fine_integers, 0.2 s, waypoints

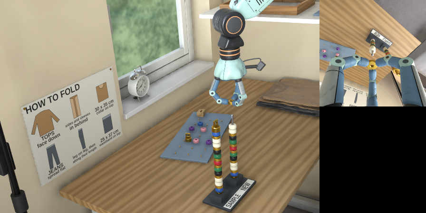R 294 330 295, 0 0 -100, -5 100 0, 18, tips 0 -18 132, 14 8 132, -15 8 132. Base. Camera -259 1373 817, 57 -72 -40, -80 -59 -10
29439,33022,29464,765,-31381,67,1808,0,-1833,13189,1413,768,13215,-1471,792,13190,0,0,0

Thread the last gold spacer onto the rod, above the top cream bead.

29386,33026,27714,774,-31373,58,343,0,-1511,13018,1007,513,12984,-1064,599,12979,-9,15,-1
